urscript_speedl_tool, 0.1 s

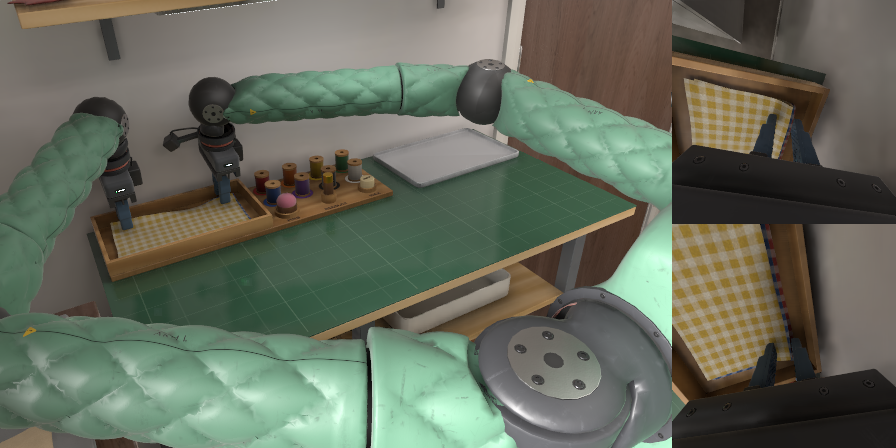R -253 535 1015, -10 98 17, -47 -20 86, 22. L -425 534 924, -9 98 17, -47 -19 86, 22. Base. Camera 574, -2 52 85, 100 4 0

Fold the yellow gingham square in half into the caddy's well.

speedl(in_tool([0.002, 0.014, -0.034, 0.00, 0.00, 0.00]), a=5) # right
rq_move(204) # right
speedl(in_tool([0.003, 0.014, -0.036, 0.00, 0.00, 0.00]), a=5) # left
rq_move(204) # left
set_base([0.000, 0.000, 0.00])
